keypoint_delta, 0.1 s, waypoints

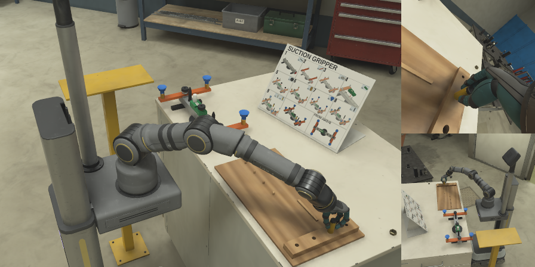R 387 925 862, 0 100 0, 98 0 22, 12, tips 12 26 105, 20 50 106, 5 50 105. Base. Camera 1885, 0 57 82, 100 -1 0

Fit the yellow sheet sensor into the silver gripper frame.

R500500500512500503489500497t501506499i499495499m500498499 B501500500
